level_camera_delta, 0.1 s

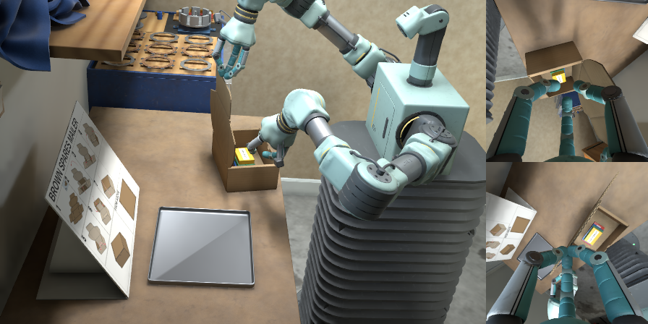R 3 624 1477, -25 97 -6, 94 26 22, 0, tips 0 -7 146, 7 4 147, -7 4 147. L 105 770 1342, -34 78 52, -82 2 -57, 25, tips 0 20 146, 18 -10 147, -17 -10 147. Base. Camera 1787, 4 52 85, 100 -8 0

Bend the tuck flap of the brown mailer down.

R504513501499500500501t500503499i496498498m505498498 L492497465518505514491t500496500i496502500m505503500 B500500500
